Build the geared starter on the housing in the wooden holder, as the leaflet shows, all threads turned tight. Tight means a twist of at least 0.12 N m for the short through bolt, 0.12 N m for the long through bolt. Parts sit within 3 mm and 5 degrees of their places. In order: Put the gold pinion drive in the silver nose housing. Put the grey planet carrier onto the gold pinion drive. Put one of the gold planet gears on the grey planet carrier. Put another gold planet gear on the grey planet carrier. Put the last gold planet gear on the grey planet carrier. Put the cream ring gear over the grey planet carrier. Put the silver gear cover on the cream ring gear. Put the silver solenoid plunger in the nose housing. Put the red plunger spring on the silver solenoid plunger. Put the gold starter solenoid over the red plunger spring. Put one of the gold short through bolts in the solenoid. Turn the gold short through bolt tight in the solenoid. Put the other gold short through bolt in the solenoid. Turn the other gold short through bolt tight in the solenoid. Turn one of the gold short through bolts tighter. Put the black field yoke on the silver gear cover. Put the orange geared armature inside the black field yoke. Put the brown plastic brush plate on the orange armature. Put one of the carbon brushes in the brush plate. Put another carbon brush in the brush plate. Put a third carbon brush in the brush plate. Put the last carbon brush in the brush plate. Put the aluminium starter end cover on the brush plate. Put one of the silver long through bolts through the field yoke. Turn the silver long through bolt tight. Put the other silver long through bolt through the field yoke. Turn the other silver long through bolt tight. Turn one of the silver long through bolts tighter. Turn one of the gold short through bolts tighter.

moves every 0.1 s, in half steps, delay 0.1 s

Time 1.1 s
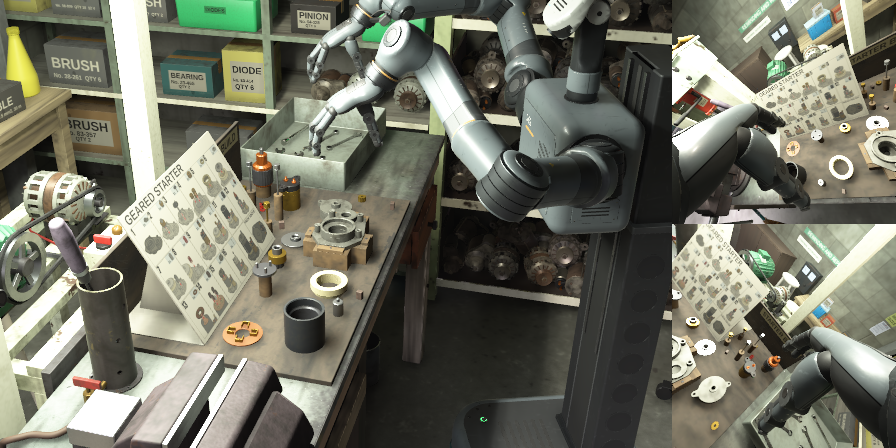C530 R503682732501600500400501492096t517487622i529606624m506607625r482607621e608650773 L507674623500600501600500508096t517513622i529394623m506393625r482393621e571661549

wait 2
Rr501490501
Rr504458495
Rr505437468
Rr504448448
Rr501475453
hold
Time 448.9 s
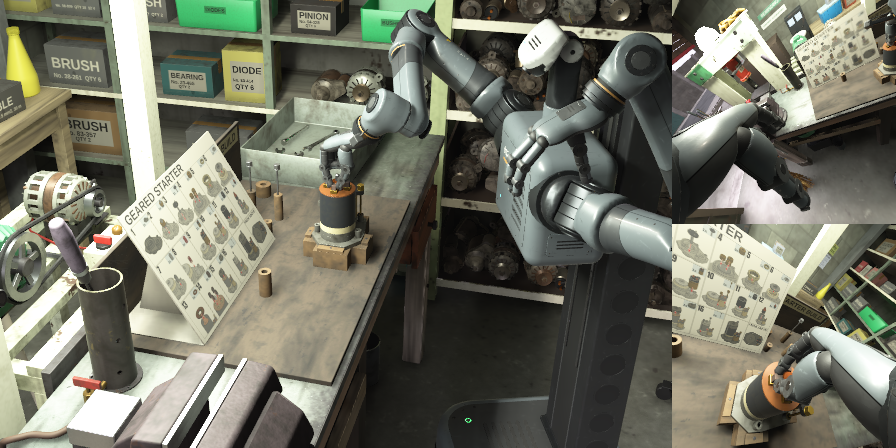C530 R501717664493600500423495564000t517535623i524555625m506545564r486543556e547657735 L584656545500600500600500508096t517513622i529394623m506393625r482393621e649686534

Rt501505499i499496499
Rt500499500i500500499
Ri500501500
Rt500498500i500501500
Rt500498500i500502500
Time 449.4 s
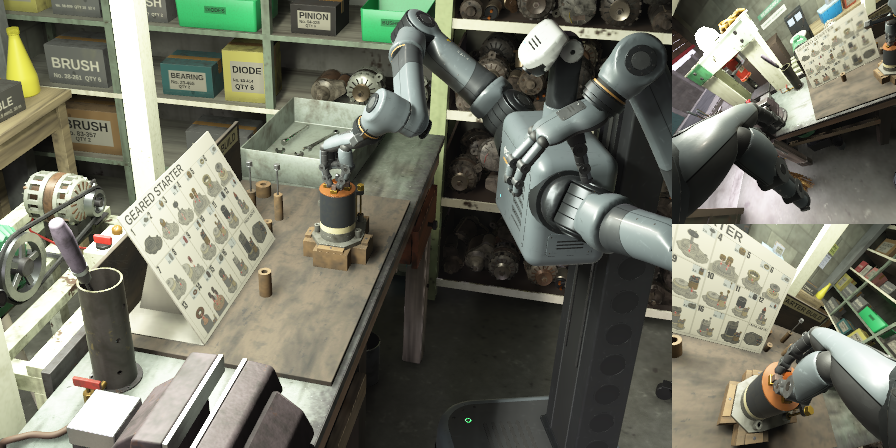C530 R501717664493600500423495564001t516534623i524557625m506545564r486543556e547657735 L584656545500600500600500508096t517513622i529394623m506393625r482393621e649686534

Rt500497500i500503500
Rt500496500i500504500
Rt500498500i500504500m500499504r500499504
Ri500503500m500500506r500498506
Rm500500506r500497507
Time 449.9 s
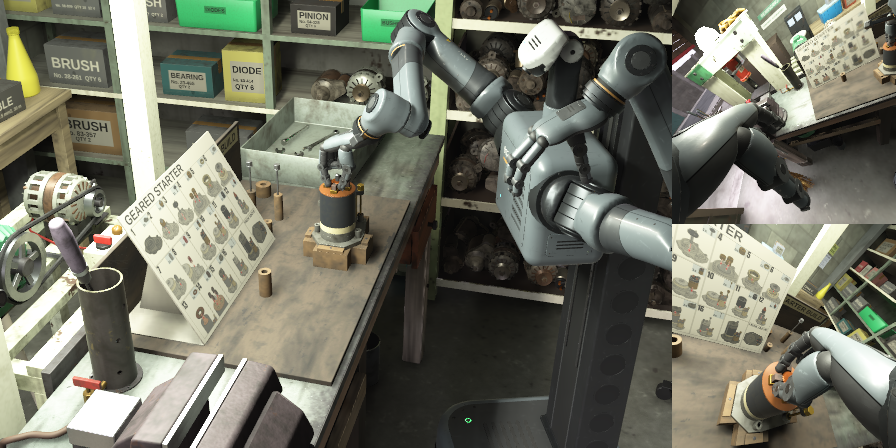C530 R501717664493600500423495564007t516530623i525561625m506545564r486543557e547657735 L584656545500600500600500508096t517513622i529394623m506393625r482393621e649686534

R500490500t501500500m500500506r500499506
R500476500m500499505
R500474500m500499504r500500503
hold
hold
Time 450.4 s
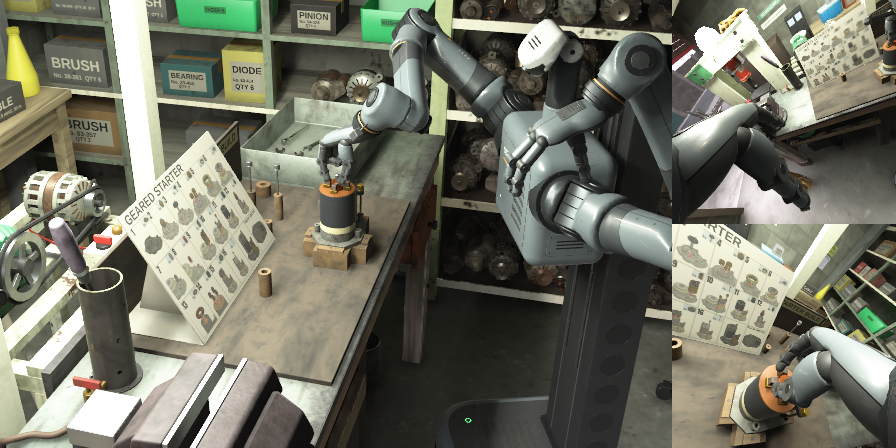C530 R501714664493600500423495564007t517530623i525563625m506544574r487541566e548656735 L584656545500600500600500508096t517513622i529394623m506393625r482393621e649686534

hold
hold
R496500500 B498500500
R488500499 B495500500
R484500500 B491500500
R480498498e499496492 B488500500
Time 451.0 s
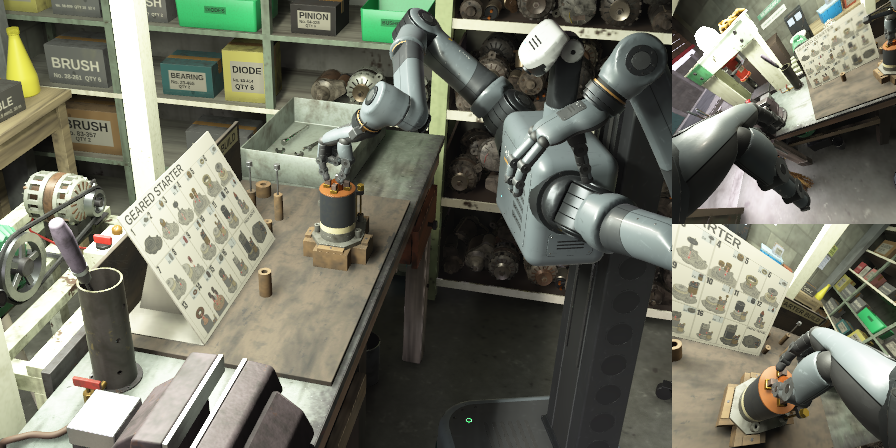C530 R500713664494600500423495564007t517530623i525563625m506543574r487540567e550656735 L585656545500600500600500508096t517513622i529394623m506393625r482393621e651686534

R478498498e497498492 B487500500
R476498498 B487500500
R474500498 B487500500
R476502498 B488500500
R482500500 B491500500
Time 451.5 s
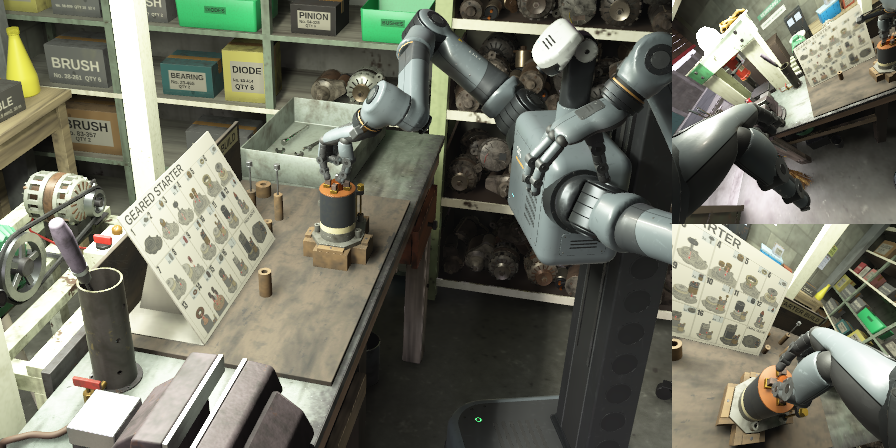C530 R501713664494600500423495564007t517530623i525563625m506543574r487540567e554656733 L592656546500600500600500508096t517513622i529394623m506393625r482393621e656686534

R490500499 B494500500
hold
hold
R498500500
hold
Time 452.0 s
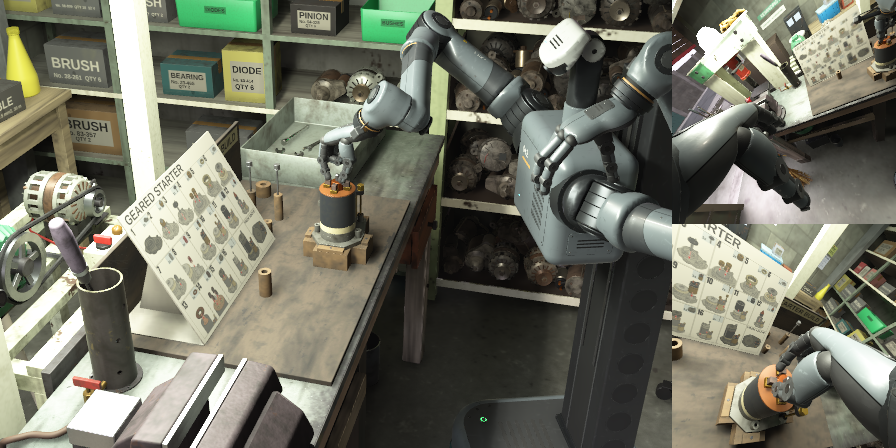C530 R501713664493600500423495564007t517530623i525563625m506543574r487540567e556657733 L594656546500600500600500508096t517513622i529394623m506393625r482393621e659686535

hold
hold
R500484500
R500472500
R500478500
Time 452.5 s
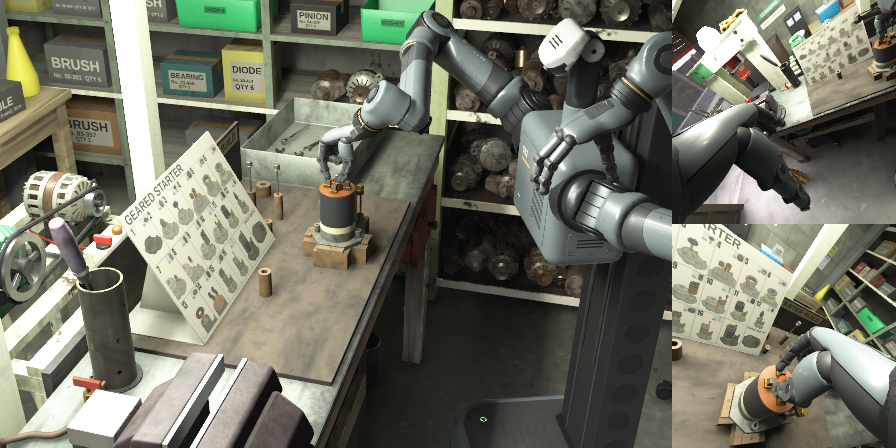C530 R501712664493600500423495564007t517530623i525563625m506543574r487540567e556657733 L594656546500600500600500508096t517513622i529394623m506393625r482393621e659686535

hold
hold
hold
Rt500498500i500503500m500500501
Rt499490502i501513502m500501512
Rt499475502i502526502m500513532
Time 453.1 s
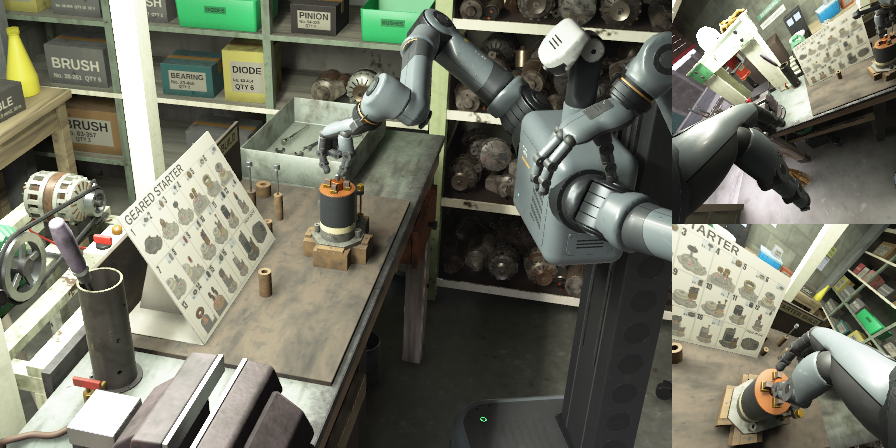C530 R501709664493600500423495564009t517529623i525564625m506543575r487540567e557656733 L594656546500600500600500508096t517513622i529394623m506393625r482393621e659686535

Rt500466500i503536499m500542546
Rt501471498i503528497m500555537
Rt501479496m500546517
Ri501508498m500528502
Rm500513499
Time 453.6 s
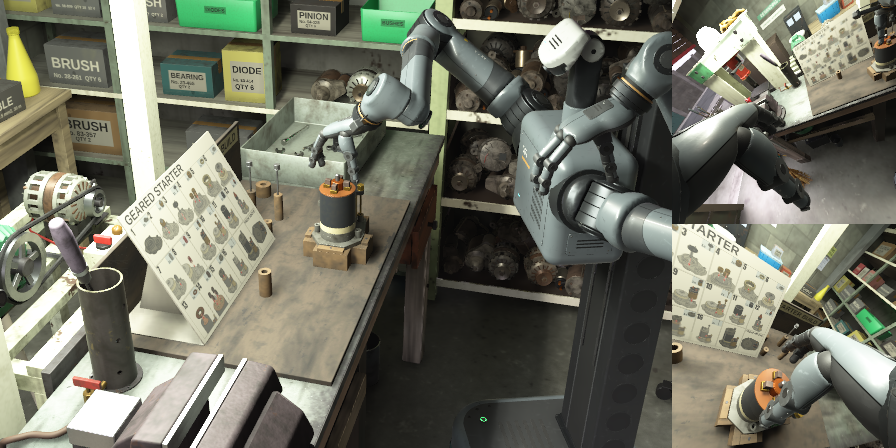C530 R501709664493600500423495564093t517491623i529603624m506598625r487540567e557656733 L594656546500600500600500508096t517513622i529394623m506393625r482393621e659686535

hold
hold
hold
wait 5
R501492512500492500500t500506502i499493501m500494500
R501490530500482500500
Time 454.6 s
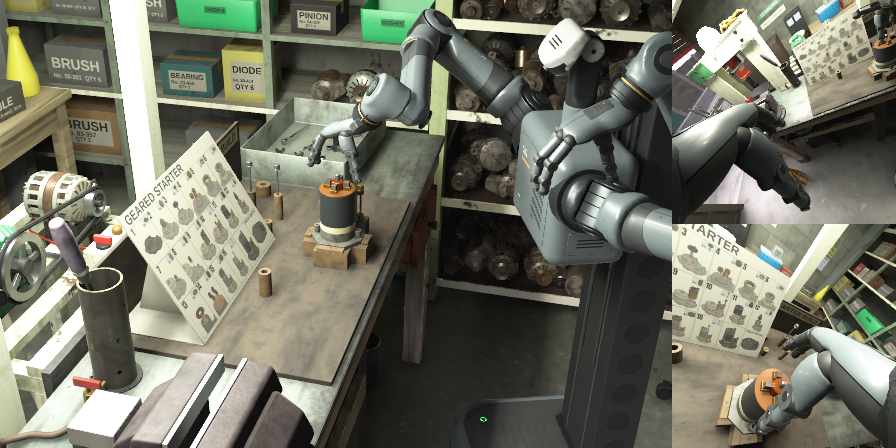C530 R501709664493600500423495563096t517487622i529606623m506607624r487540567e557656733 L594656546500600500600500508096t517513622i529394623m506393625r482393621e659686535

R499510556500468498500t500506502i500497501m500499500
R499538578502456498500t500502500i500499500m500498500
R499556595502446498500t500501500
R497562601502440496500i500499500e587548610
R500562602502438496500
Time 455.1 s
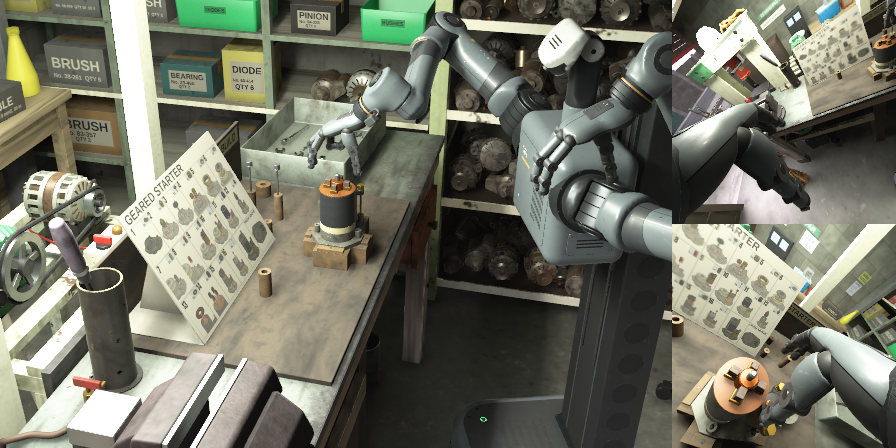C530 R501717682496600499405496530090t517494624i528599625m506601624r487540567e567663754 L594656546500600500600500508096t517513622i529394623m506393625r482393621e659686535

R501560600502438498500
R501566596504440500500
R498574591504444500500
R499584572502456498500
R499590550502470498500
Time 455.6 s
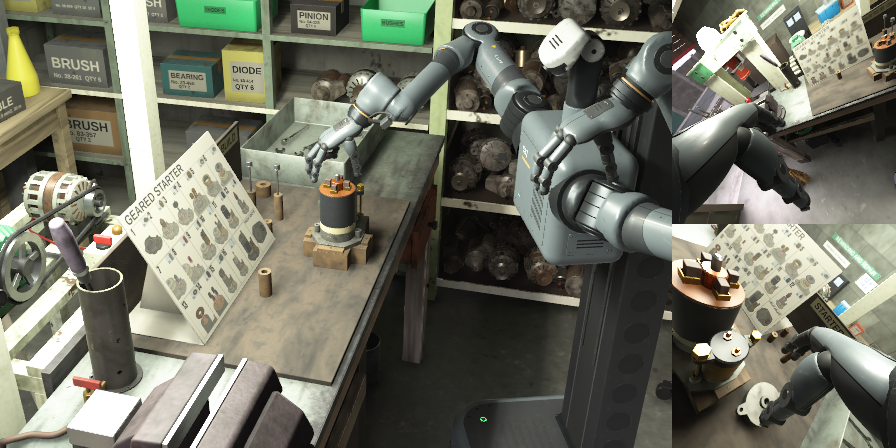C530 R501735707499600500403499476091t517494623i528600625m506600624r487540567e592675773 L594656546500600500600500508096t517513622i529394623m506393625r482393621e659686535

R498578526502484500500
R499556510
R500530502500498500500
hold
hold
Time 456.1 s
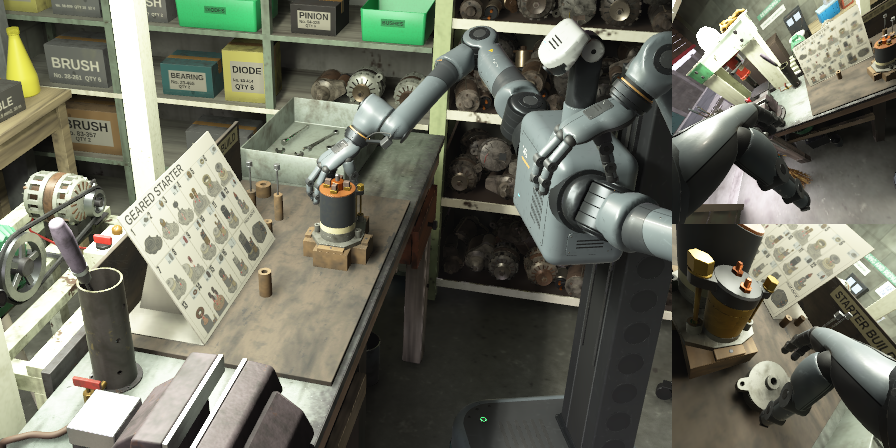C530 R501750712499600500406500466091t517494623i528600625m506600624r487540567e594678775 L594656546500600500600500508096t517513622i529394623m506393625r482393621e659686535

hold
hold
R500476498t500506500i499494500m500494500
R500450496500498500500i499489500
R500422484500490500500i500495500m500494500
R501404470500482500500t499505500i500495500m500494500
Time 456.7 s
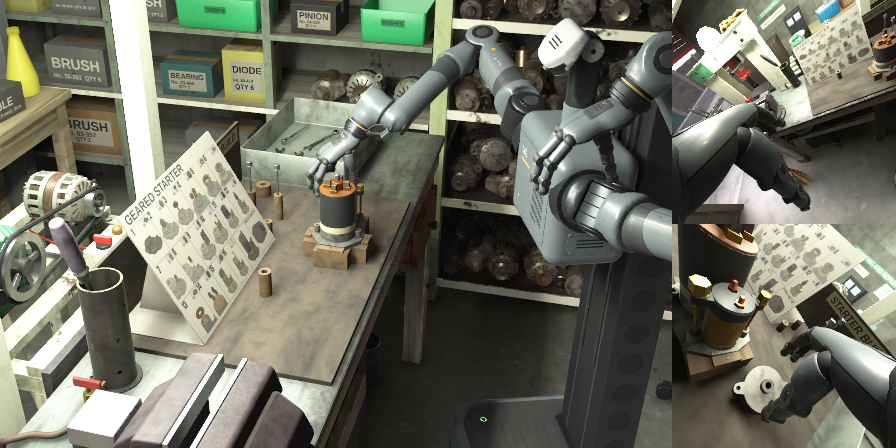C530 R501743712500600500407500464079t517499624i528592625m506595624r487540567e595678775 L594656546500600500600500508096t517513622i529394623m506393625r482393621e659686535

R501398452500472500500t499502500i500499500m500499500
R502402432500460500500t500506500i500496500m500498500r500500499e470472483
R502416413500450500500t500501500i500499500r500501500e453466472
R503428403500444500500t500505500i500498500m500496500r500500499
R504438395500440500500t500501500i500501500m500498500r500500501
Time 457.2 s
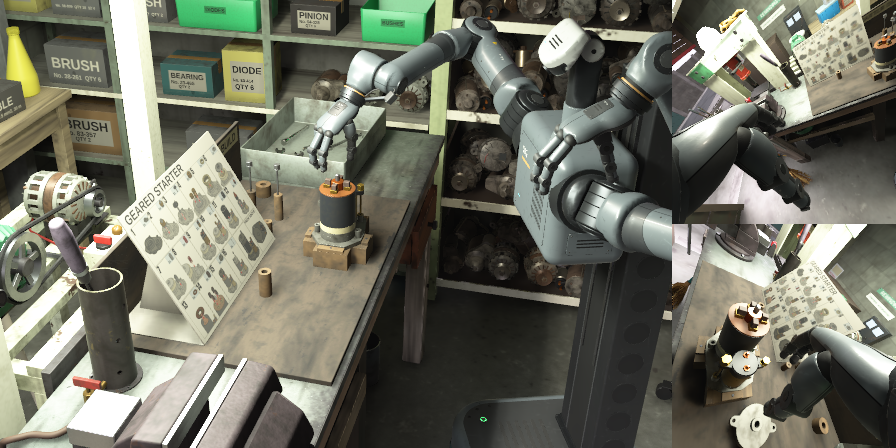C530 R501719695499600500424499435071t517504624i527589625m506591624r487541566e589671771 L594656546500600500600500508096t517513622i529394623m506393625r482393621e659686535

R502442393500438500500t500500499
R503458399500440500500t500499500i500501500
R504478413500448500500t500499500
R503508443500466500500e459494466
R500530476498484500500
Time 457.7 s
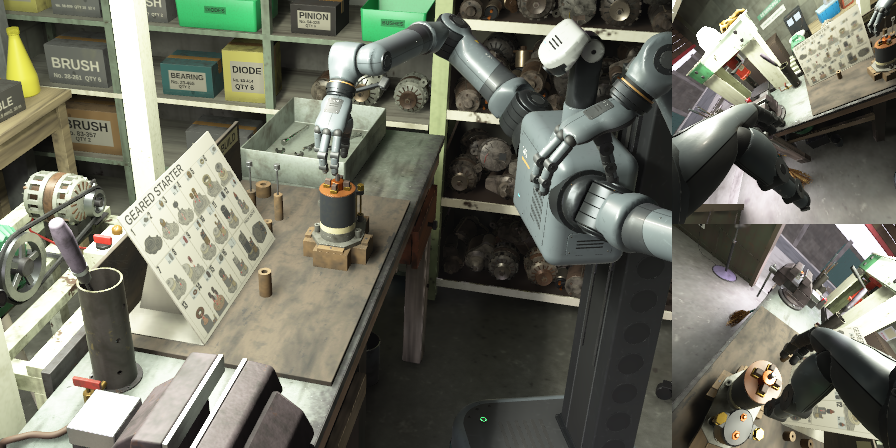C530 R502708669499600500467500406070t517504623i527590625m506590624r487540567e571666758 L594656546500600500600500508096t517513622i529394623m506393625r482393621e659686535

R499526494
hold
hold
hold
hold
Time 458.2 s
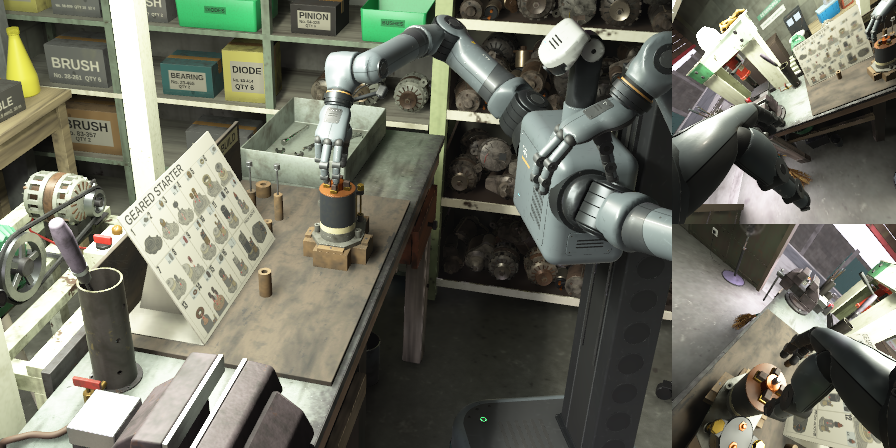C530 R502712667499600499471499404070t517504623i527590625m506590624r487540567e568666756 L594656546500600500600500508096t517513622i529394623m506393625r482393621e659686535

R500500502
hold
hold
R500510500
R500520500
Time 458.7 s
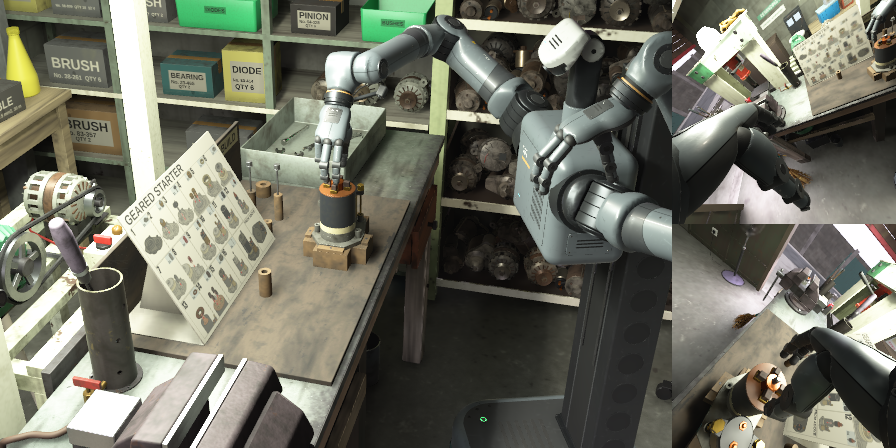C530 R502712668499600499471499404070t517504623i527590625m506590624r487540567e568666757 L594656546500600500600500508096t517513622i529394623m506393625r482393621e659686535

R500526502
R500526502500500498500
R502524502
R502522500
R500514500
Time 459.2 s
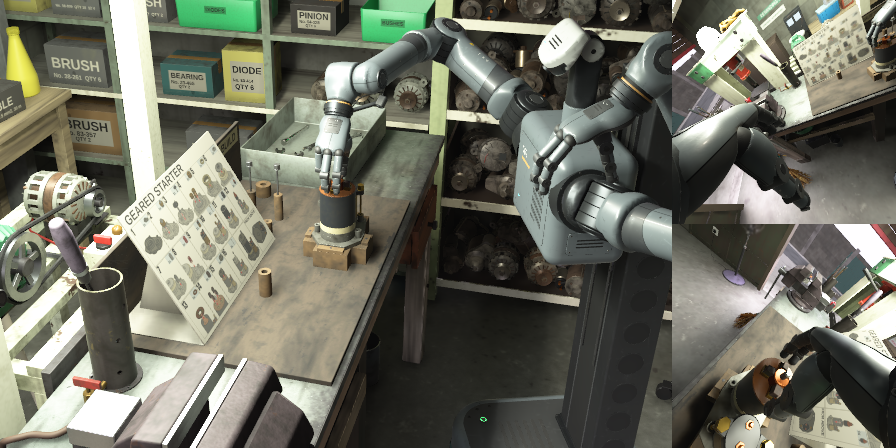C530 R502719668500600499471499404070t517504623i527590625m506590624r487540567e568668757 L594656546500600500600500508096t517513622i529394623m506393625r482393621e659686535

hold
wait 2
Rt500506500i500495500m500495500
hold
Ri500495500m500495500
Rt500505500i500495500m500499500
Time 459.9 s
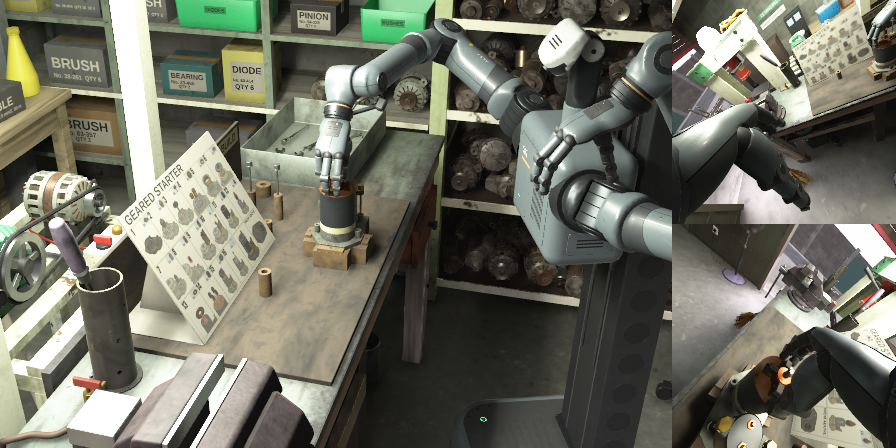C530 R502720668500600499471499404062t517508623i527586625m506586624r487540567e567668757 L594656546500600500600500508096t517513622i529394623m506393625r482393621e659686535

Rt500505500i500495500
Rt500505500i500501500
Rt500503500i500499500m500498500r500500499
Rt501507500i500496500m500496500r500500497
Rt501510500i499493500m500494500
Rr500500497
Rt501511499m500493499r500500497
Rr500500497
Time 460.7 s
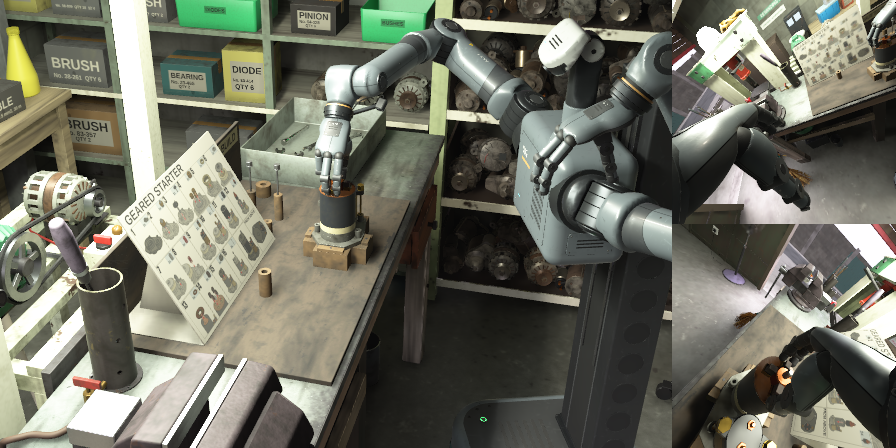C530 R502720668500600499471499404058t517510624i527583625m506585625r487540564e567668757 L594656546500600500600500508096t517513622i529394623m506393625r482393621e659686535

Rr500500497
hold
Rr500500497
hold
hold
R500502500502496500500r500501498
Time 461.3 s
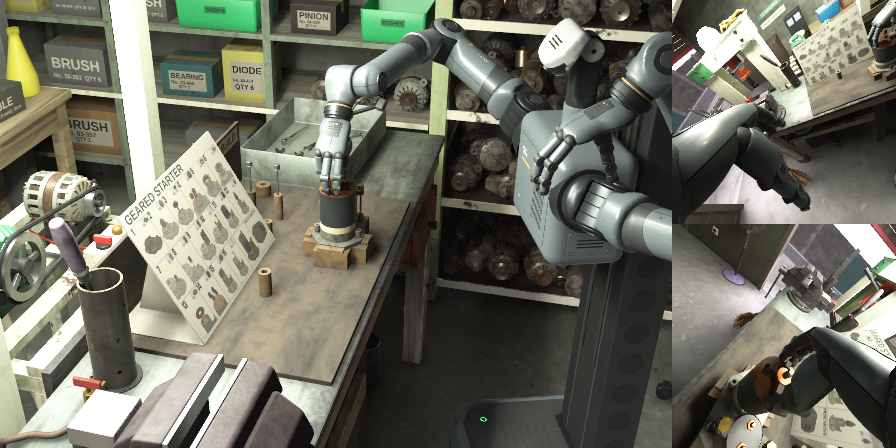C530 R502720668500600499471499404058t517511623i527583625m506585625r487540559e567668757 L594656546500600500600500508096t517513622i529394623m506393625r482393621e659686535

R500502500502494500500
hold
Rr500502499
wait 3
Rt500505500i500497500m500497500
Rt500501500i500499500m500499500
Rt500499500i500501500m500501500
Rt500498500i500502500m500502500
Rt500498500i500503500m500503500
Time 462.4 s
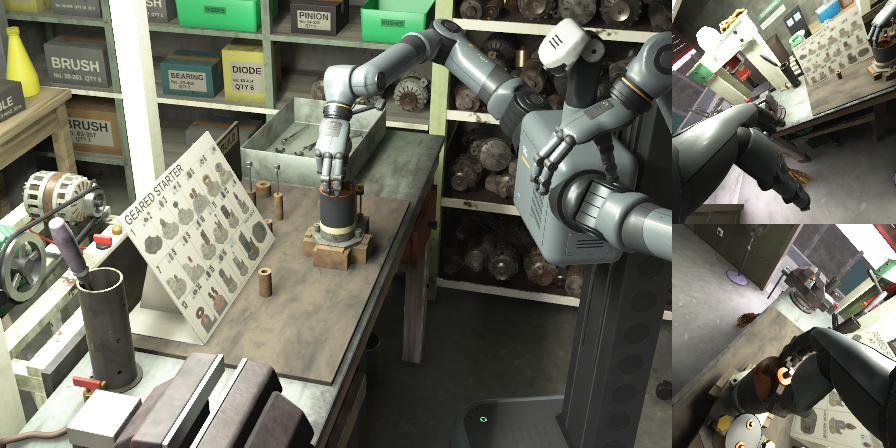C530 R502720668500600500473500404060t517509623i527585625m506586625r486543556e567668757 L594656546500600500600500508096t517513622i529394623m506393625r482393621e659686535

Rt500497500i500503500m500504500
Rt500490500i501509500m500508500r500498504
Rt501484500i501510500m500513500r500499505
R500500502t501481499i501511500r500499505
Rt500490499m500506500r500499506
Rt500499500
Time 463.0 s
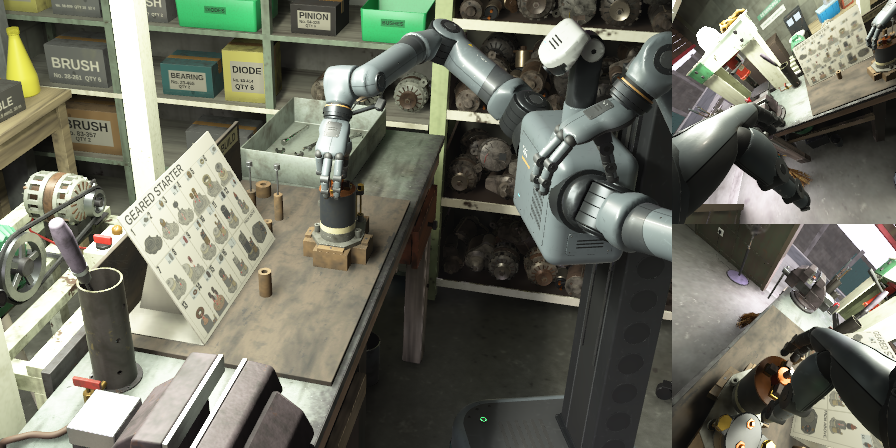C530 R502720668500600500473500404092t517491623i528598625m506600625r487542561e567668757 L594656546500600500600500508096t517513622i529394623m506393625r482393621e659686535

Rt500503501i500501500r500499504
R500488500t500503501
R500468500
R501446506500502500500r500500501e508484497
R500432516500504500500e516480502
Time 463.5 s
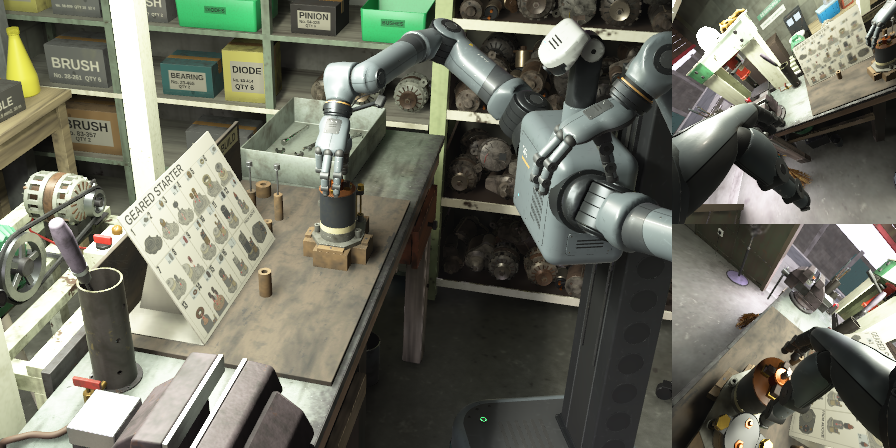C530 R502717668500600500473500404092t517493624i528600625m506601625r487540566e567668757 L594656546500600500600500508096t517513622i529394623m506393625r482393621e659686535

R500448544500512500500e530490519
R500488582500522500500e550508542
R496522609500530500500e565518552
R497540615500532500500e569522550
R498552607500530500500
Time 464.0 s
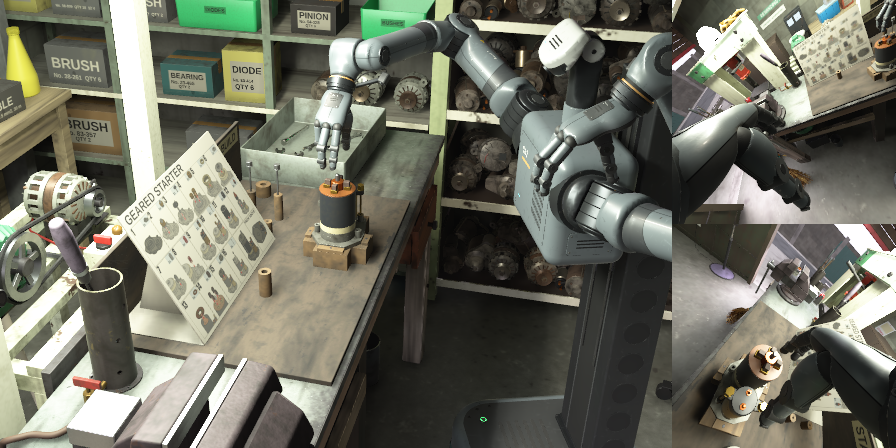C530 R502709684500600500459500409091t517493624i528600625m506601625r487540567e578667764 L594656546500600500600500508096t517513622i529394623m506393625r482393621e659686535

R497564597500526500500
R498580583502522500500
R499596570502520500500
R499604550500514500500
R499608532500508500500
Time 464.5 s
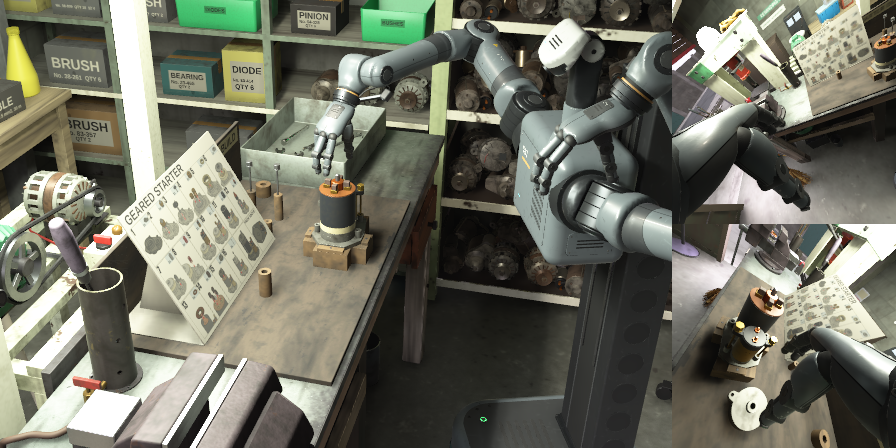C530 R501728708499600500439499421091t517493624i528600625m506601625r487540567e592674773 L594656546500600500600500508096t517513622i529394623m506393625r482393621e659686535

R499594514502504500500
R500570504
R500542500
R500518500
hold
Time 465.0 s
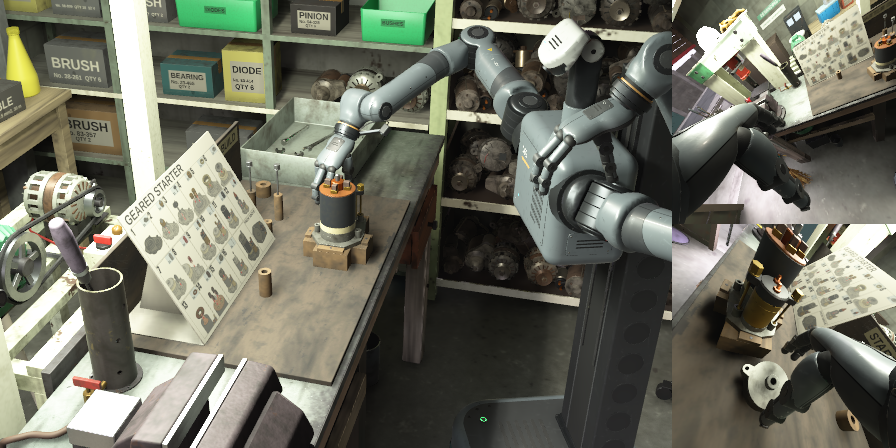C530 R501750712500600500436500423091t517493624i528600625m506601625r487540567e591678774 L594656546500600500600500508096t517513622i529394623m506393625r482393621e659686535

hold
hold
hold
R502514500
R502528500
R502532500
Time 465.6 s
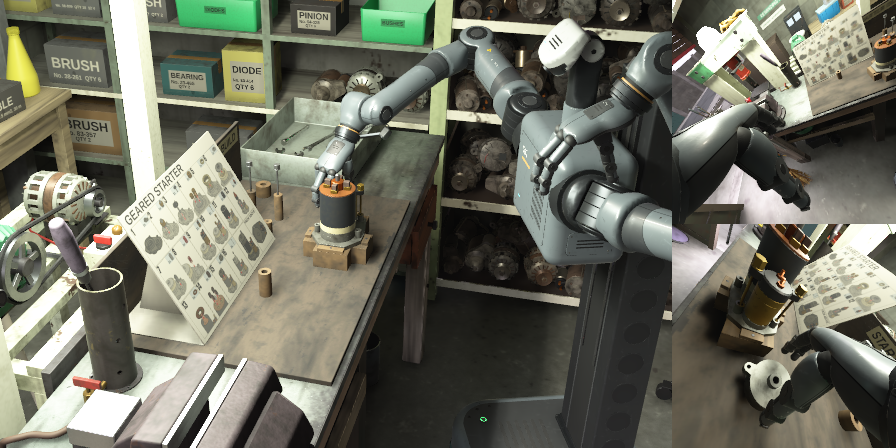C530 R502752712500600500436500424091t517493624i528600625m506601625r487540567e590678774 L594656546500600500600500508096t517513622i529394623m506393625r482393621e659686535

R500528500
R500526500e492498497
R500522500
R498512500
hold
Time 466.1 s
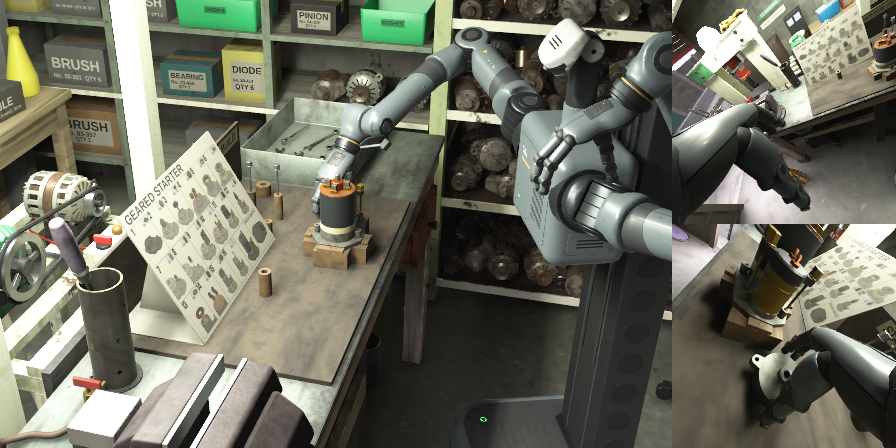C530 R502759712500600500436500423091t517493624i528600625m506601625r487540567e588679773 L594656546500600500600500508096t517513622i529394623m506393625r482393621e659686535

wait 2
Rt500505500i500496500m500496500
hold
Ri500496500m500496500
Rt500503500i500496500m500496500
Rt500504500i500496500m500496500
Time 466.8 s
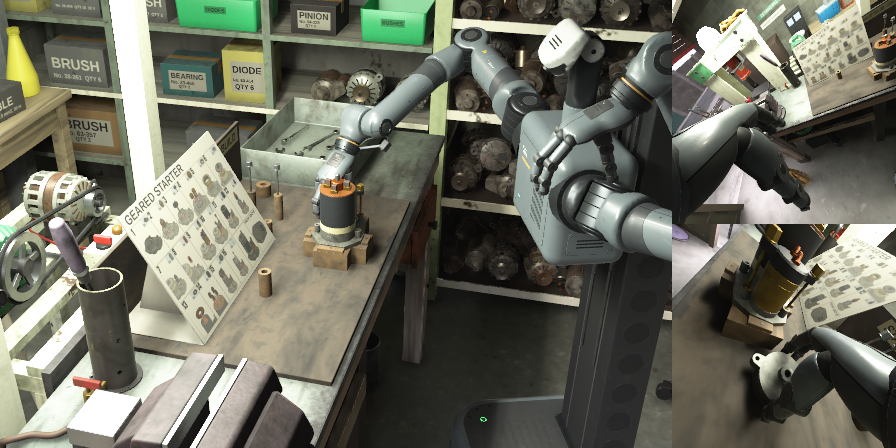C530 R502760712500600500436500424082t517498624i528595625m506597625r487540567e588679773 L594656546500600500600500508096t517513622i529394623m506393625r482393621e659686535

Ri500496500m500495500
Rt500504500i500501500m500495500
Rt500499500i500501500m500500499
Rt500510501i500496501m500497500r500500499
Rt500520500i499490500m500491499r500500497
Rt501528499i499486500m500487499
Rm500487499r500500497
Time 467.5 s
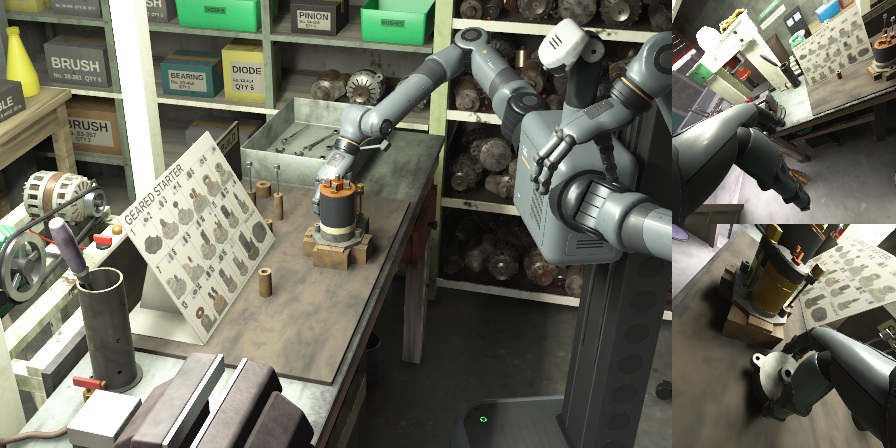C530 R502760712500600500436500424074t517503624i528592625m506593624r487540565e588679773 L594656546500600500600500508096t517513622i529394623m506393625r482393621e659686535

R500486500t502527498i499486500m500486499r500500497
R502466500r500500497
R500436500m500486499r500500497
R500406500
R501386494r500501497
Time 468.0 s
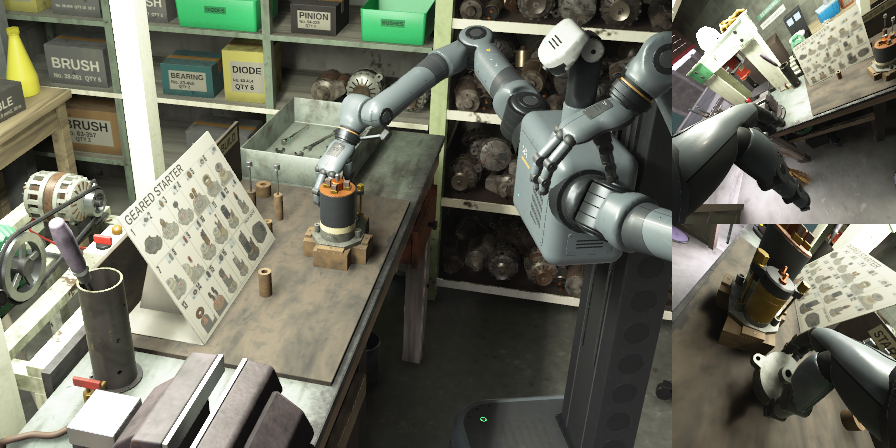C530 R501750713499600500436500424073t516503624i528592625m506592624r487540560e590678774 L594656546500600500600500508096t517513622i529394623m506393625r482393621e659686535

R501380486498498500500
R501384470498492500500
R499390452500488500500r500501498
R499404430500484498500e462472477
R502420409500478498500
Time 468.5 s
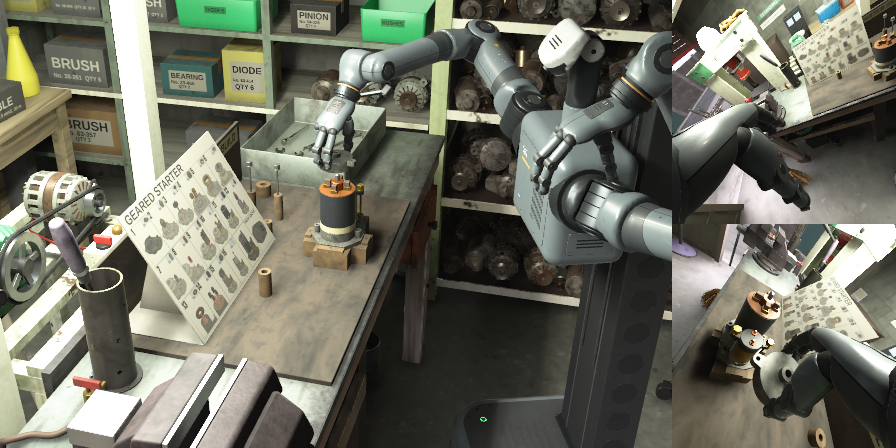C530 R501720705499600500441499420073t516503624i528592625m506592624r487542557e592674773 L594656546500600500600500508096t517513622i529394623m506393625r482393621e659686535

R502438397500474500500
R504454389500474500500
R502464389500474500500
R502470395500474500500e439476447
R502486419500480500500e456482458
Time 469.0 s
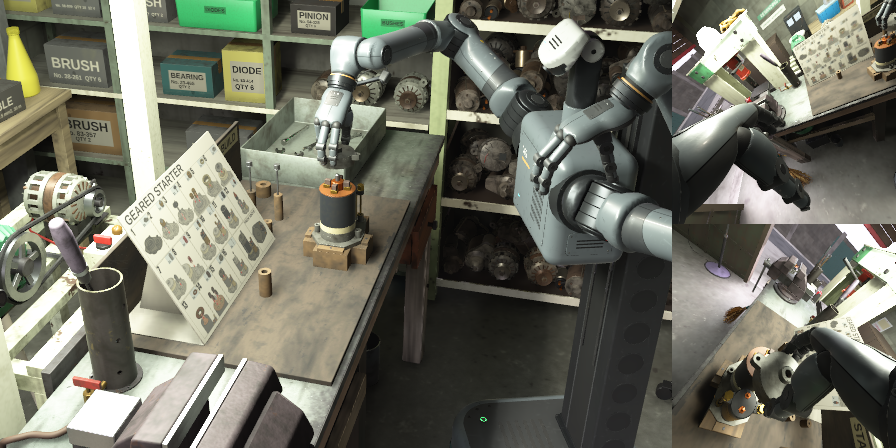C530 R502706677500600500461500408073t516503624i528592625m506592624r487542557e575667762 L594656546500600500600500508096t517513622i529394623m506393625r482393621e659686535

R502512456498490500500e476496478
R500528484
R500530498
R500522502t503527499r500501500
hold
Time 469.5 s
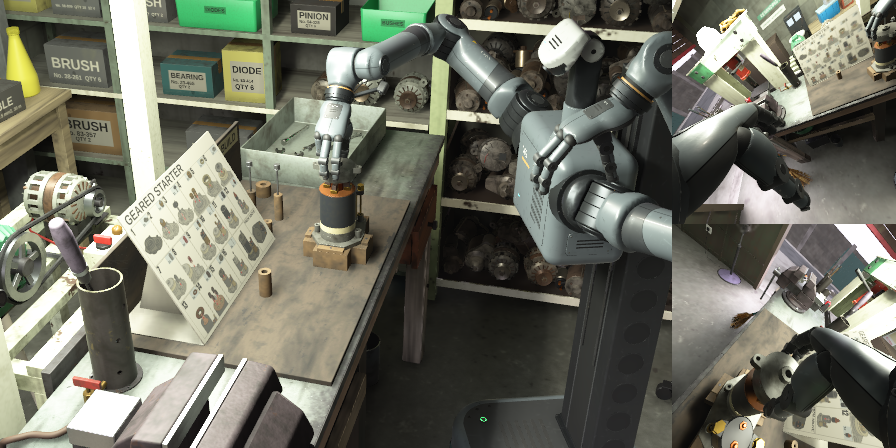C530 R502710668500600499467499405073t516503624i528592625m506592624r486542556e569665757 L594655546500600500600500508096t517513622i529394623m506393625r482393621e659686535

hold
hold
hold
hold
R500512500502500502500
R502522500504500504500
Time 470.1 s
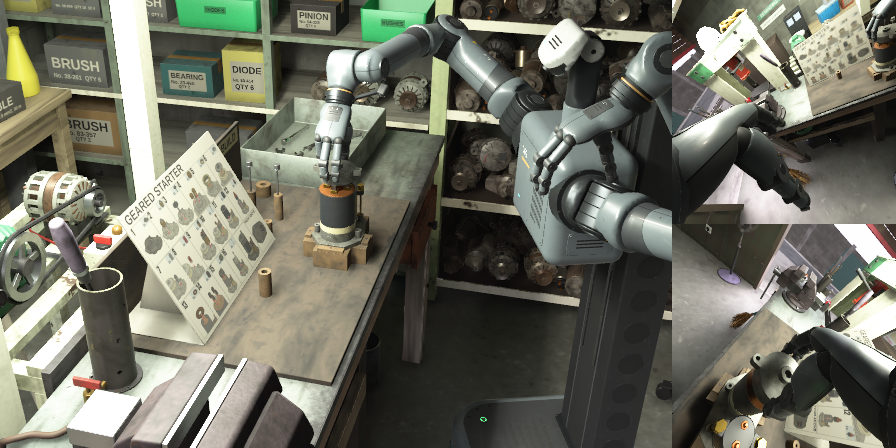C530 R502711668500600499467499405073t517503624i528591625m506592625r486543556e569666757 L594656546500600500600500508096t517513622i529394623m506393625r482393621e659686535

R502522500502500504500
R500516500
R500514502
R500512502
hold
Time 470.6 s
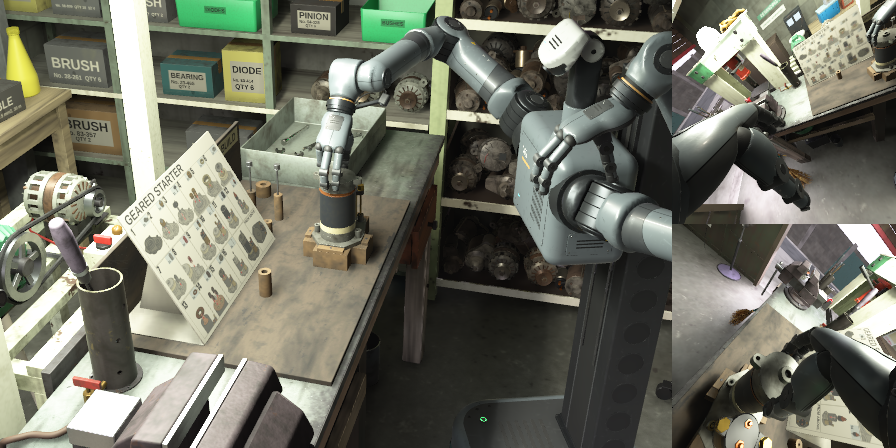C530 R502717668498600501467500405073t517503624i528591625m506592625r486543556e569667758 L594656546500600500600500508096t517513622i529394623m506393625r482393621e659686535

R500502500
hold
hold
hold
hold
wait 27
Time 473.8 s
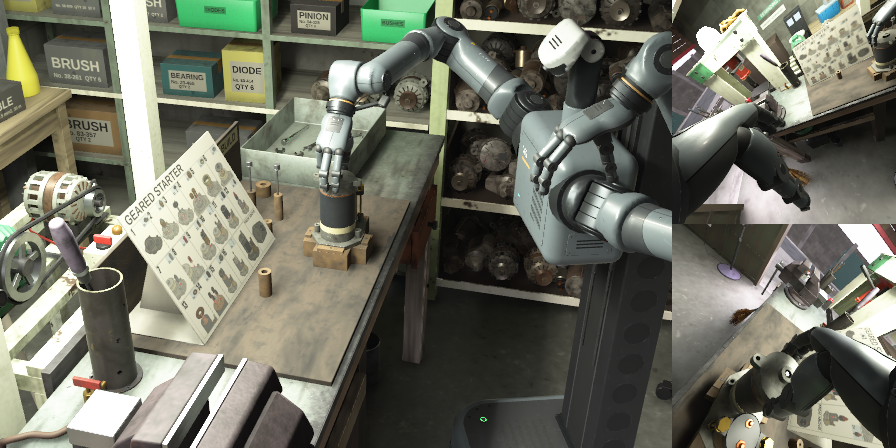C530 R502717668498600501467500405073t517503624i528591625m506592625r486543556e568667758 L594656546500600500600500508096t517513622i529394623m506393625r482393621e659686535

hold
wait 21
Rt501527498
hold
hold
hold
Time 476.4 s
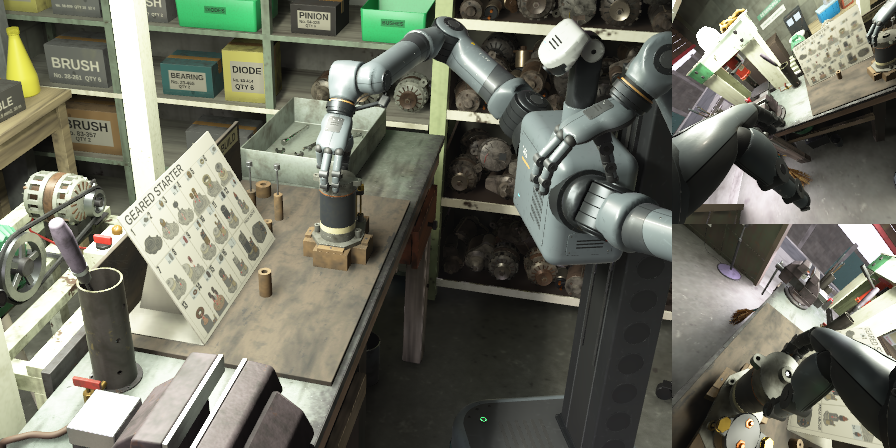C530 R502717668498600501467500405073t517503624i528591625m506592625r486543556e568667758 L594656546500600500600500508096t517513622i529394623m506393625r482393621e659686535

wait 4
Rt501515500i500493501m500492500
Rt500501500i500499500m500499500
Rt500499500i500501500m500501500
Rt500499500i500501500m500501500
Rt500499500i500502500m500502500
Rt500498500i500503500m500503500
hold
Rr500500501
R500494500r500499505
R502478500t500499500r500497507
R502466500r500498507
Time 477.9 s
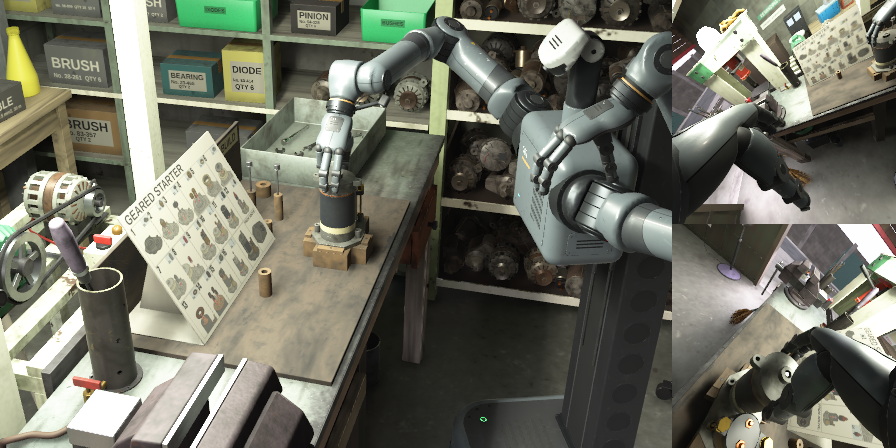C530 R502716668498600501467500405082t516498624i528596625m506596625r487542559e569667758 L594656546500600500600500508096t517513622i529394623m506393625r482393621e659686535

R500462500r500499505
R500470500r500500503e504486496
R500484500
Rr500500501
hold
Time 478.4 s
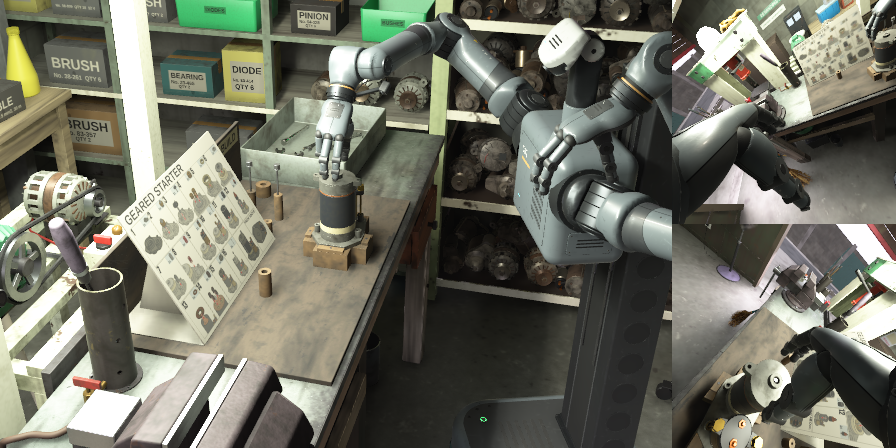C530 R502709668498600501467500405083t516497624i528596625m506596625r487541566e569665757 L594656546500600500600500508096t517513622i529394623m506393625r482393621e659685535

hold
R489490513t500505500i500495500m500495500
R477482528t500511500i499490500m500489500
R464492542t500512500i499488500m500488500
R455510550498500500500t500511500i499489500m500488500
R451518557t500511500i499488500m500488500
